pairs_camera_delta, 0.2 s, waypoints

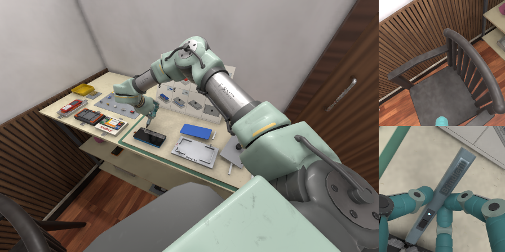R -188 -76 732, 16 17 97, 93 30 -21, 9, tips 0 -19 146, 6 7 143, -6 7 143. L -588 220 123, -60 -1 80, 58 -70 43, 142, tips 0 82 147, 71 -41 147, -71 -41 147. Base. Head -33 47. Camera 577, 0 -68 -73

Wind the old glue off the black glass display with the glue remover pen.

R: position x=+6 y=+1 z=-2 grip=-9 thumb thumb_x=+0 thumb_y=+14 thumb_z=-6 index index_x=-8 index_y=-8 index_z=-6 middle middle_x=+8 middle_y=-8 middle_z=-6 | L: rotation rx=+0.0 ry=-0.1 rz=+0.0 | base forward=+0 left=+0 turn_left=+0.0
